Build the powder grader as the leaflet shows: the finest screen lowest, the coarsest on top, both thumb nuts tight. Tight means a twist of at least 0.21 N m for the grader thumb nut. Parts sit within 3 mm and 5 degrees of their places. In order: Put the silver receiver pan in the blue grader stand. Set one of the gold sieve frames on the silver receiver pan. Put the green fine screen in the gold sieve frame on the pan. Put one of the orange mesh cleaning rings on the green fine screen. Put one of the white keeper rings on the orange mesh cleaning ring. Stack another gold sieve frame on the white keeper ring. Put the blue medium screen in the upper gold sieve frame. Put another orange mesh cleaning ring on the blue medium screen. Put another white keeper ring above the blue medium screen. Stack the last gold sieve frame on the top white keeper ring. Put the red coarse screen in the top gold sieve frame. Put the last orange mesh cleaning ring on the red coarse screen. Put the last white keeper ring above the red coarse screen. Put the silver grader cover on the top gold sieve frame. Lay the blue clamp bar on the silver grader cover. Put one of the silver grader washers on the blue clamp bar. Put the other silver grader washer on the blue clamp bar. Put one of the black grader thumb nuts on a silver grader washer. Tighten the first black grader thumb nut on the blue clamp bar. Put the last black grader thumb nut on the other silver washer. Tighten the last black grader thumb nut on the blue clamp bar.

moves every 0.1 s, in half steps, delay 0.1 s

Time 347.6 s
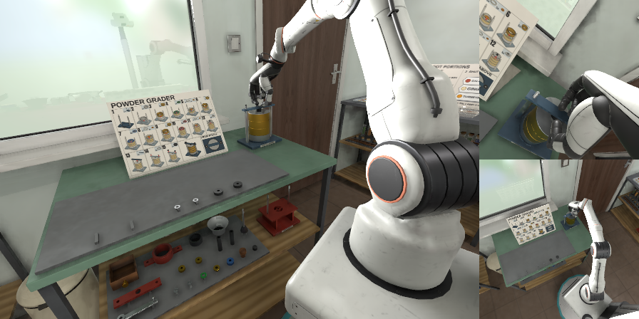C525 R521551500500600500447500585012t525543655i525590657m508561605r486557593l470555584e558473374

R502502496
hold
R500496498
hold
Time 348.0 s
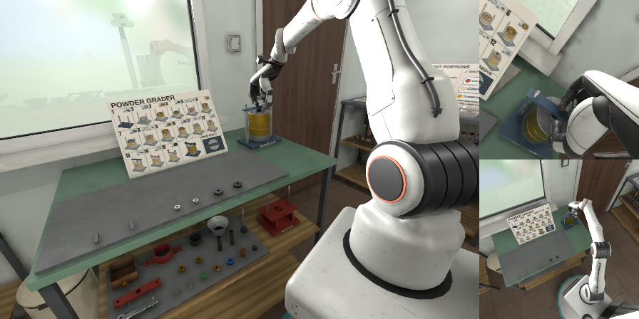C525 R521552500500600500447500585011t525543655i525590657m508561605r486557593l470555584e558473374

R500498498
hold
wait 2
R507488489t500502500i500497500
R514480475t499505500i500495500
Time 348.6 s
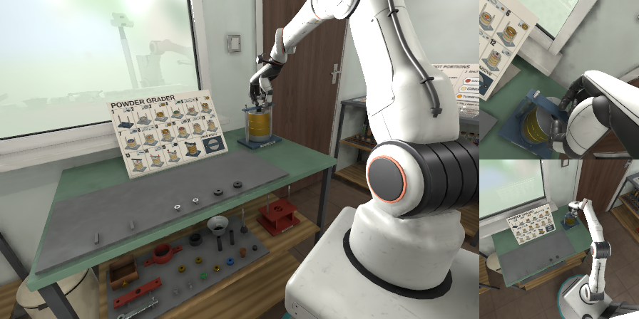C525 R521552500500600500447500585011t525543655i525590657m508561605r486557593l470555584e558473375

R526482450i500494500
R532496424t500504500
R510508408t500499499i500498499
R480518402t501503498i501494497m500501498r500501498l501501498
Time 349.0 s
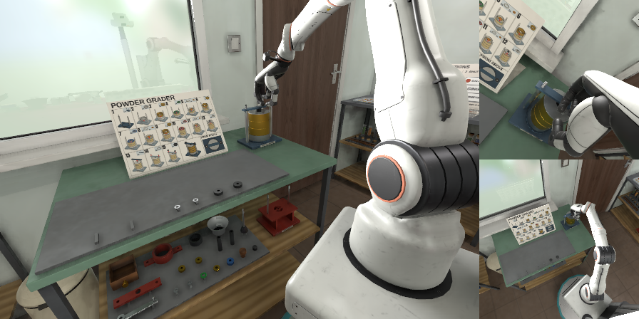C525 R526550488500600501447499585004t524548655i525585657m508561605r486557593l470555584e561467365

R458524404t500499500i500499499m500501501r500500501l501500500
R449526410498500500500t501503499i501496498m500501500r500500499l500500499
R443528411t500500501i500502501m500500502r500500501l500500501
R443528409i500501501
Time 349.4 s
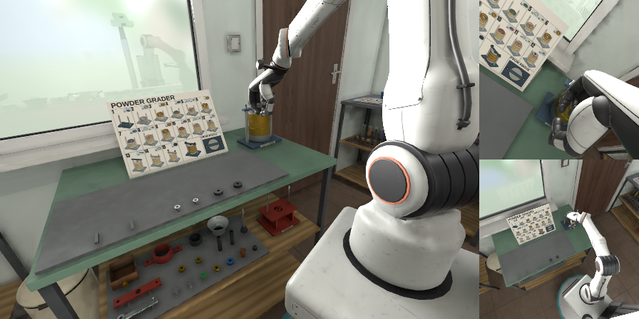C525 R516556468499600501448499585002t525549654i526583655m509562604r486557593l470555584e561460349

R445526409500500500500
R447526409
R447528411
R445528411
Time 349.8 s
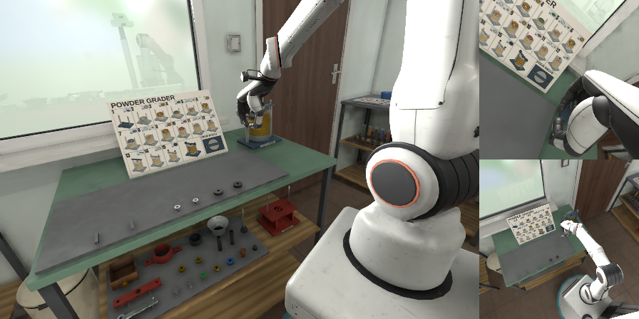C525 R504562448500600502448498585003t525549655i526584657m509562605r486557593l470556584e561458336

R445528409
R447528411500500502500
R445528411
R443528409
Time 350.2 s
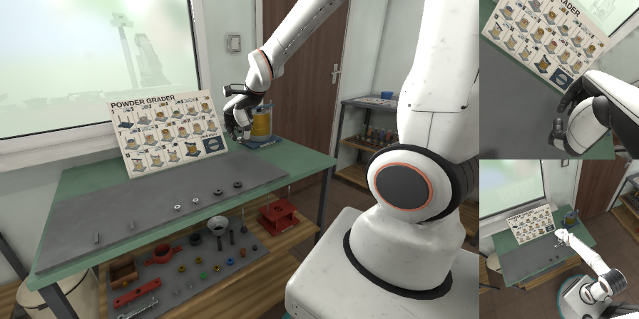C525 R493569429500600503448497586003t525549655i526584657m509562605r486557593l470556584e564457328

R445528409
R447530409498500502500
R445530409
R445530409
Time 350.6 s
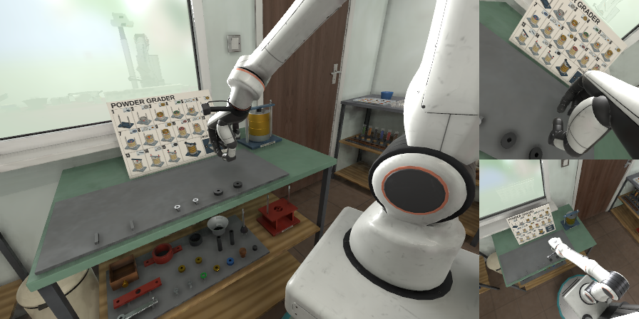C525 R481575410499600503448497586003t525549655i526584657m509562605r486557593l470556584e566456324

R445532409
R447534409498500502500
R452536420
R460540428
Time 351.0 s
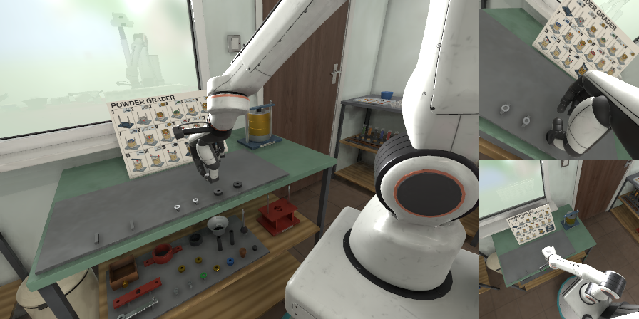C525 R468582391499600504449496586003t525549655i526584657m509562605r486557593l470556584e563457325

R472540452
R486534475
R497520492
hold
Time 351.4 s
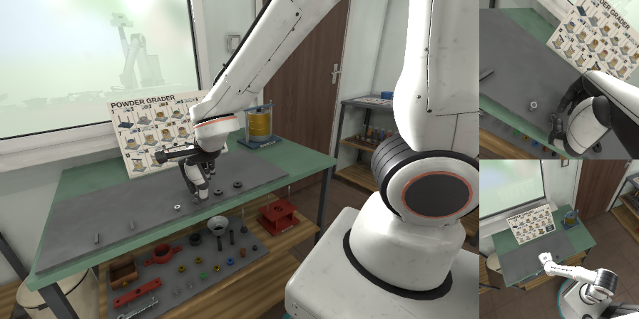C525 R463590382499600504449496586003t525549655i526584657m509562605r486557593l470556584e556457327

hold
hold
hold
hold
R502498502
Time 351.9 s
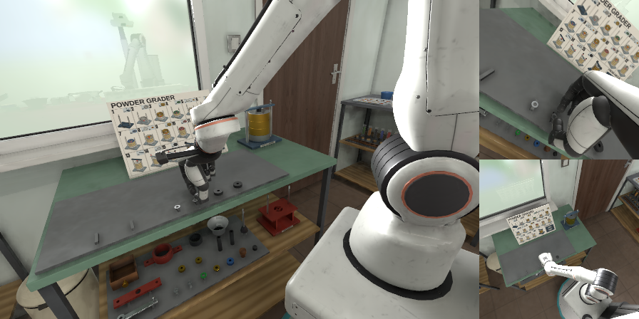C525 R463590382498600503449497586003t525549655i526584657m509562605r486557593l470556584e556457327

R504500504
hold
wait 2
R500500500
R496502498
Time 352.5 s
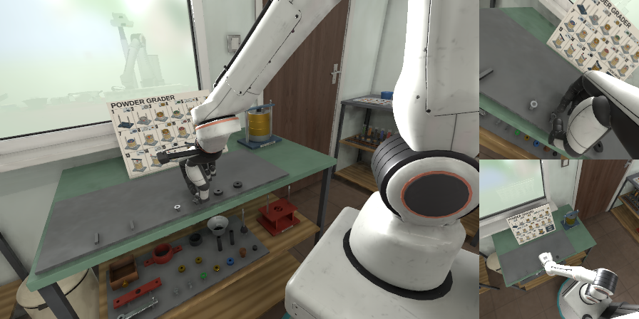C525 R463590382498600503449497586003t525549655i526584657m509562605r486557593l470556584e555457327

R494504498
R496506498
R500506500
R500506500
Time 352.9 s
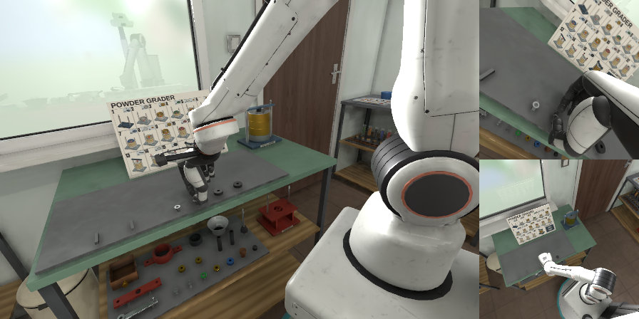C525 R462591382498600503449497586003t525549655i526584657m509562605r486557593l470556584e554457328

R502506500
R502504500
R502502500
R502502500
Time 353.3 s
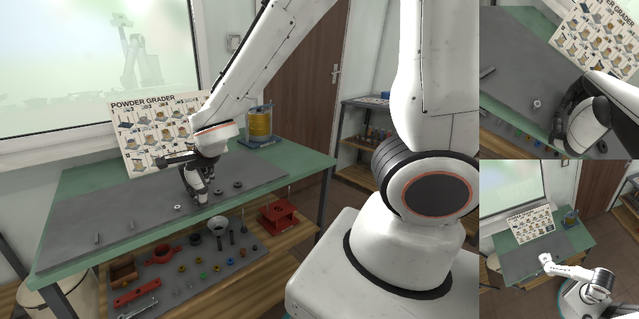C525 R462593382498600503449497586003t525549655i526584657m509562605r486557593l470556584e553458328

R502502500
R502502500
R500504500
hold
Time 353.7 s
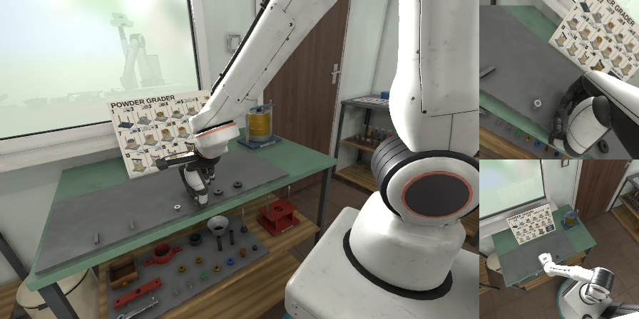C525 R462593382498600503449497586003t525549655i526584657m509562605r486557593l470556584e552458329

R502498500
hold
Ri499500500
hold
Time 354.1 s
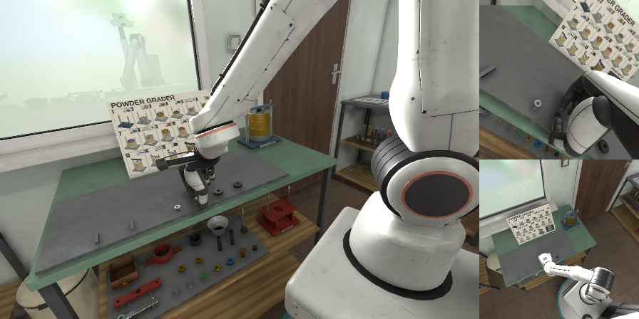C525 R462593382498600503449497586003t524549655i525584657m509562605r486557593l470556584e552458329

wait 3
R502500500t500503500i500498500
Rt500505500i501495500
hold
Rt500504500i501495500
Rt500500499i500499499
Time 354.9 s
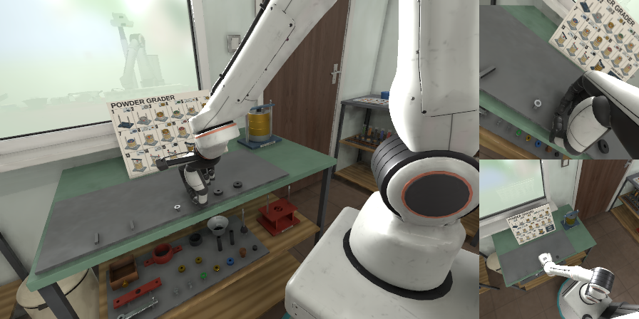C525 R462593382498600503449497586000t524552655i526581657m509561605r486557593l470556584e552458329

Rt500502498i500497498m500500497r500500498l500500498
Rt500503498m500500495r500500496l501500496
R500496500i500496499r500500496
R500490500m500500495r500500496l501501496
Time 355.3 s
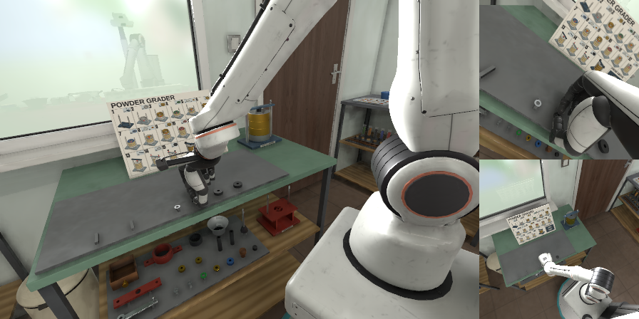C525 R462593382498600503449497586000t524552655i526581656m509562602r486557591l470556582e552458329

R500482500i501497499m500500496r500500496l501501496
R502476500t500502499i500498499m500500496r500501496l500501497
R502476500m500501497
R502480500m500501499r499502499
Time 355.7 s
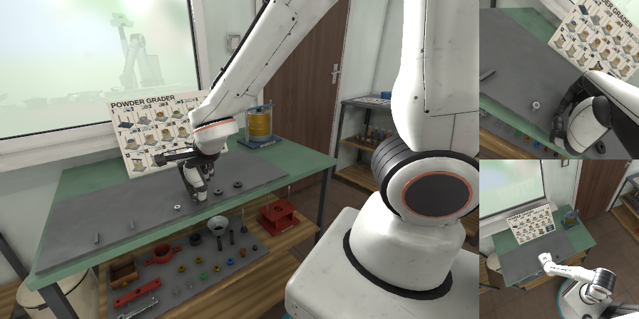C525 R462590382498600503449497586000t524552655i526580657m509562597r486557586l470557577e555457328

R502488500r499501500
hold
hold
R505488512
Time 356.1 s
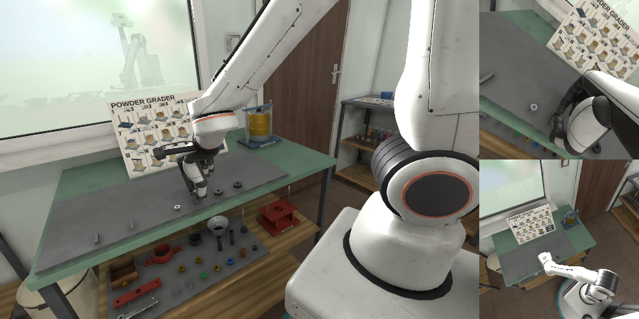C525 R462588381498600503449497586000t524552655i526580657m509563595r486559585l470557577e557457327

R510474529
R520466554500498500500
R528464575500496500500
R533462589500496502500
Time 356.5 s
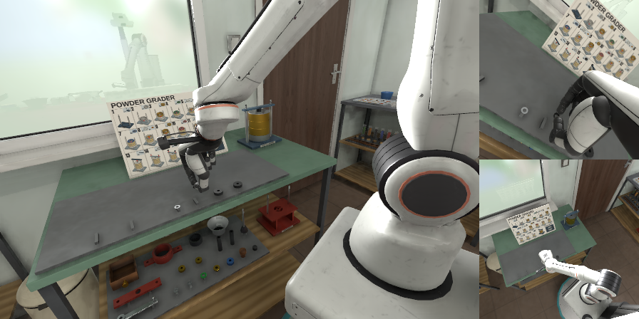C525 R464583388499600503448497585000t524552655i526580657m509563595r486558585l470557577e560457326

R535458591502496502500t501503499i501497498m500500501l500500501
R534458593502496500500m500499500l500501500
R536458593502496498500t501504499i501496498m500500499r500501499l500501499
R537460591502496498500m500501497r500501498l501501498
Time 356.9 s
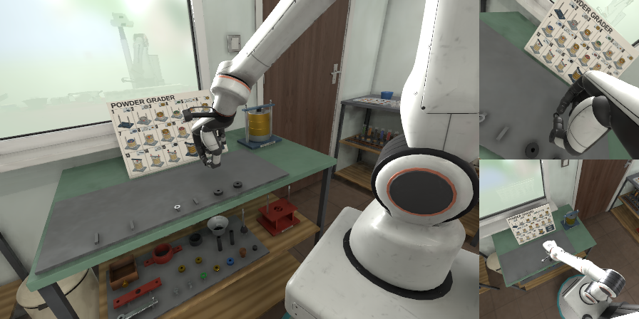C525 R471575407498600502445497584000t525552655i526580657m509562596r486559585l469557577e562457327

R537460591502496500500r500501497
R537460591502496500500m500500498l501500498
R536458593502496500500r500501498
R536460593502496498500
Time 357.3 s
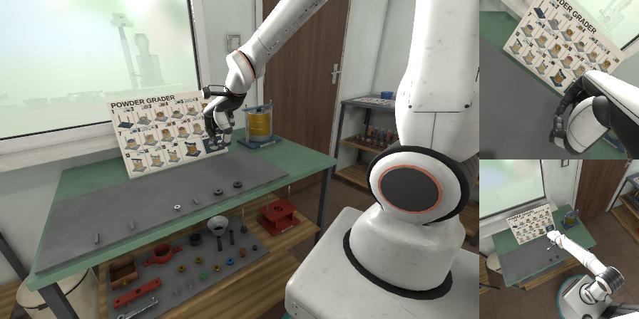C525 R479566427498600502442497582000t525552655i526580657m509563593r486560583l470558575e561457330

R536460593502496498500
R537460591502496500500
R537460591502496500500
R537460591502496500500
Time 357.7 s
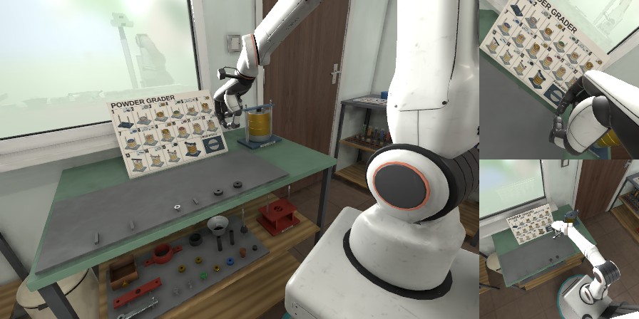C525 R486558447498600502439497579000t525552655i526580657m509563592r486560582l470558574e558458339

R535460591502496500500
R537460591502496500500
R537460589502496500500
R535460589502496500500
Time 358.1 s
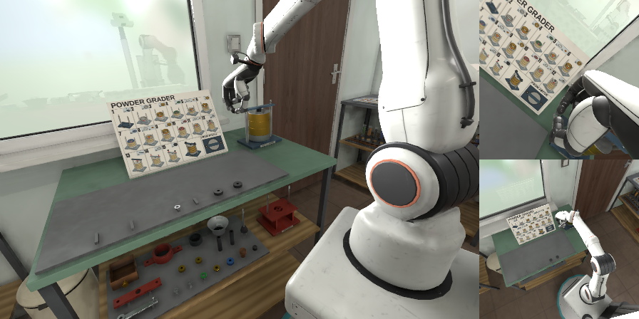C525 R494549468498600502436497577000t525552655i526580657m509563592r486560582l470558574e556462351

R535460591502496500500
R533464587502496500500
R530468577502496500500
R522486552
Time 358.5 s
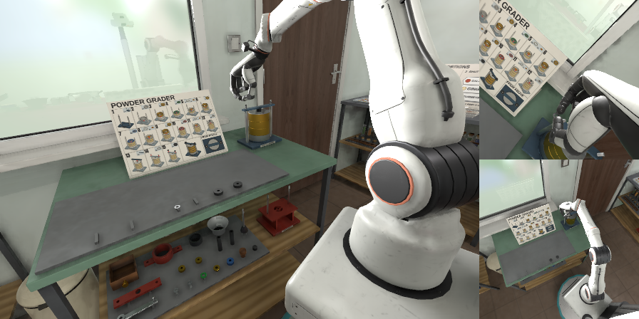C525 R502540487498600501433498575000t525552655i526580657m509563592r486560582l470558574e555469367

R512506527
R505508508
Rt500504498m500501499
R500498498t500503498i500498499m500500501r500500501l500500501
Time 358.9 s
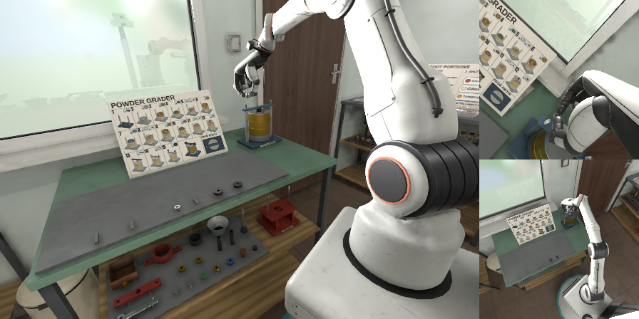C525 R505540496498600501433498574000t525552655i526580657m509563592r486560582l470558574e555473374

R500498498502500500500m500500502r500499502l500500502
R500498498m500499503r500499503l501499502
R500500496m500500503l501499502
R500510496
